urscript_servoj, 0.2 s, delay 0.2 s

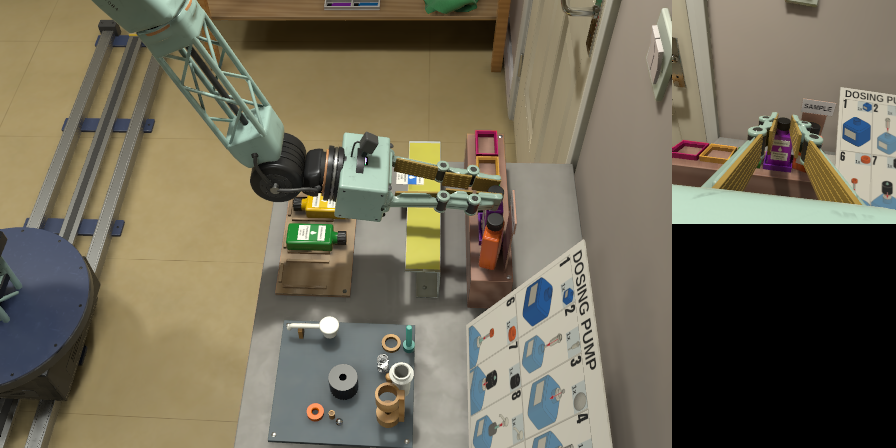R joints 11 66 90 -14 -57 6, 1192 -160 191, 99 1 -16, 1 -100 0, 24. Torso joints 166. Camera 1080 -990 1204, -10 60 -80, 99 8 -6
servoj([0.1944, 1.1547, 1.5671, -0.2410, -0.9956, 0.1002])
rq_move(220)
set_torso([0.166])

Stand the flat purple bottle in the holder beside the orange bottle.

servoj([0.1943, 1.1532, 1.5672, -0.2411, -0.9887, 0.0952])
rq_move(200)
